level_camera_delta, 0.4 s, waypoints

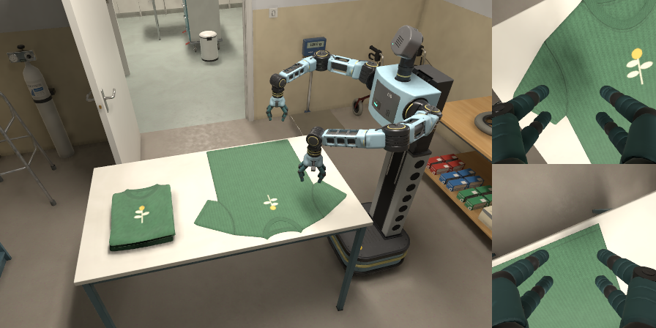R 152 1039 1710, 1 100 0, 99 -1 -16, 56, tips 19 -37 131, 19 35 131, -19 35 131, -19 -35 131. L 270 1041 1188, 0 100 0, -99 0 16, 59, tips 19 38 131, 19 -37 131, -19 -37 131, -19 36 131. Base. Camera 1215, -1 63 78, 100 2 0

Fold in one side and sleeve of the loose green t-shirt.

R476627467500457501504t500498500i500503500m500503500r500497500 L492626411499457501501t500500500i500499500m500499500r500502500
